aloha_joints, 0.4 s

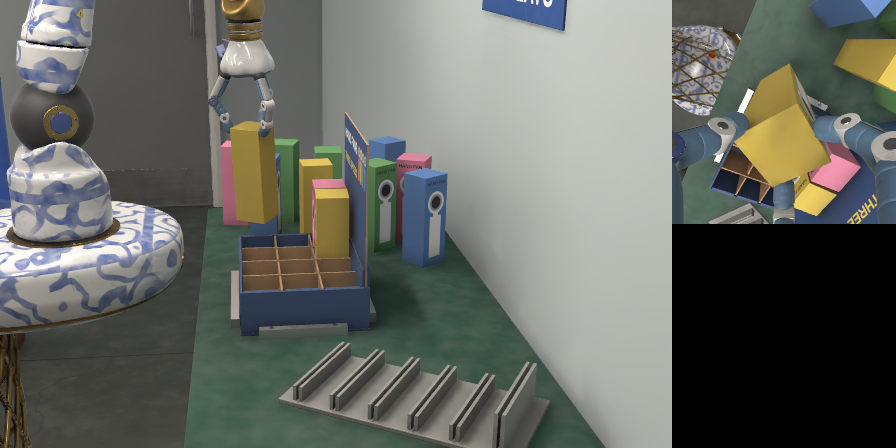R joints -19 8 22 116 -3 53 48, 357 246 271, 4 4 -100, 99 -9 4, 58, tips 0 -38 146, 28 17 146, -35 20 146. Torso joints 580. Base. Camera 244 -1251 569, 17 94 -31, 98 -17 0
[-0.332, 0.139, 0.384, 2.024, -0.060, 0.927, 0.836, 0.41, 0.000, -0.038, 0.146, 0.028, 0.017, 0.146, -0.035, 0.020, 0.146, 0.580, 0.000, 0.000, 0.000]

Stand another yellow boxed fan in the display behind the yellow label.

[-0.227, 0.066, 0.384, 2.089, -0.019, 0.913, 0.195, 0.30, 0.000, -0.029, 0.144, 0.022, 0.013, 0.144, -0.024, 0.011, 0.143, 0.580, 0.000, 0.000, 0.000]
